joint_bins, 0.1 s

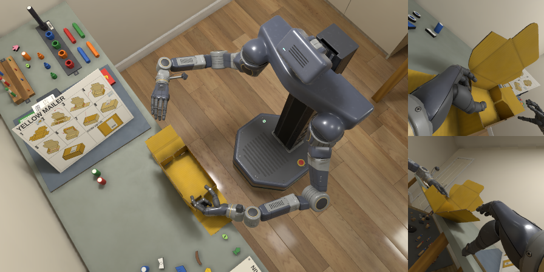R joints 77 47 -55 81 123 -71 -77, 519 -311 962, 55 58 -60, 31 52 79, 96, tips 15 -12 123, 21 105 124, 4 106 125, -13 107 122, -28 104 102. L joints 49 48 -66 80 110 -40 23, 599 80 952, -1 -99 -11, -100 0 4, 38, tips 16 -10 125, 17 -83 126, 6 -44 73, -10 -41 65, -21 -40 59. Torso joints 480. Base. Camera 680 344 2372, -16 -30 -94, -80 59 -5

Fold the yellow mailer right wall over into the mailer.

126 125 129 115 132 120 116 255 128 128 128 128 128 128 128 127 128 128 127 128 128 128 128 128 128 128 128 128 128 128 101 128 128 128 128 128 128 128 128 128 128 128 128 128 128 128 128 128 128 128
